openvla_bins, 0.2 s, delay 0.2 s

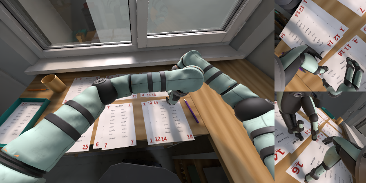R 156 -12 549, -1 72 70, -100 3 -5, 81, tips 13 -22 96, 17 100 97, 3 101 98. L 161 18 491, -3 -20 98, -7 -98 -20, 16, tips 13 -19 105, 13 -60 105, 5 -37 62. Base. Head 6 36. Camera 451, -3 -59 -80

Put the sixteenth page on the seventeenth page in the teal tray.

133 128 128 128 128 128 255 128 128 128 128 128 128 128 128 128 128 128 128 128 128 128 52 128 128 128 128 128 128 128 128 128 128 128 128 128 128
